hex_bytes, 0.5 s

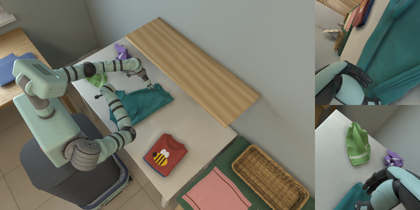R -309 1216 811, 0 100 0, -15 0 99, 24, tips 13 21 104, 17 58 105, 3 57 105. L -53 1231 885, 21 96 18, -62 -1 78, 30, tips 12 -18 105, 18 -60 105, 4 -61 105. Base. Camera 1276, 0 86 51, 100 0 0

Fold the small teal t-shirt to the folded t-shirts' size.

7CB9389318058048F0B2480080080080080080080080080086F8008857EE7DD93E9ED800800800800800800800800800800800800
